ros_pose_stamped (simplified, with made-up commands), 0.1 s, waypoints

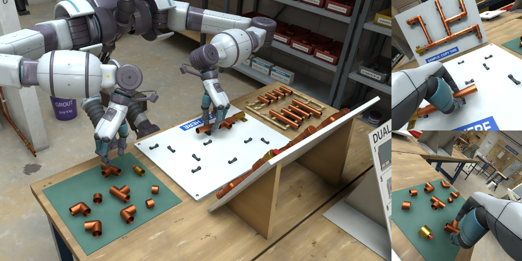R 646 -364 870, 0 1 -100, 28 -96 -1, 21, tips 22 29 153, 23 87 154, 9 54 92. L 679 23 846, 0 -19 -98, -100 -6 2, 5, tips 22 -40 153, 24 -76 155, 9 -56 78. Base. Camera 1481 -783 1607, -61 55 -57, 65 76 4
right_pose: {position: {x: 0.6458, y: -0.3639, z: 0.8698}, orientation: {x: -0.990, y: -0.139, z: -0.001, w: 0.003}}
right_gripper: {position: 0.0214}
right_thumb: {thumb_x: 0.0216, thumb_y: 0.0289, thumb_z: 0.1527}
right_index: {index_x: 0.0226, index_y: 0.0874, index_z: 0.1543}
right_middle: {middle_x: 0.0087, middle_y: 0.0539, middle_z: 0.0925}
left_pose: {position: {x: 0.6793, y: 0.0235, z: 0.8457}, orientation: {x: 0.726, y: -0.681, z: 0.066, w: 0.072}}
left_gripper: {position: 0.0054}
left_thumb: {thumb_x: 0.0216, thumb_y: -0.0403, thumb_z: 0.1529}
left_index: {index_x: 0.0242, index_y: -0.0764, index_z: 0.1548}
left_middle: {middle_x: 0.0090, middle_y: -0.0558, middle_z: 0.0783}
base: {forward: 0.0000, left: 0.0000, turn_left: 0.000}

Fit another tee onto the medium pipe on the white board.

right_pose: {position: {x: 0.6605, y: -0.3700, z: 0.8498}, orientation: {x: -0.990, y: -0.142, z: -0.002, w: 0.003}}
right_gripper: {position: 0.0211}
right_thumb: {thumb_x: 0.0217, thumb_y: 0.0290, thumb_z: 0.1528}
right_index: {index_x: 0.0225, index_y: 0.0873, index_z: 0.1542}
right_middle: {middle_x: 0.0087, middle_y: 0.0538, middle_z: 0.0927}
left_pose: {position: {x: 0.6774, y: 0.0304, z: 0.8357}, orientation: {x: 0.734, y: -0.672, z: 0.067, w: 0.072}}
left_gripper: {position: 0.0000}
left_thumb: {thumb_x: 0.0235, thumb_y: -0.0563, thumb_z: 0.1480}
left_index: {index_x: 0.0265, index_y: -0.0602, index_z: 0.1497}
left_middle: {middle_x: 0.0090, middle_y: -0.0549, middle_z: 0.0791}
base: {forward: 0.0000, left: 0.0002, turn_left: 0.000}
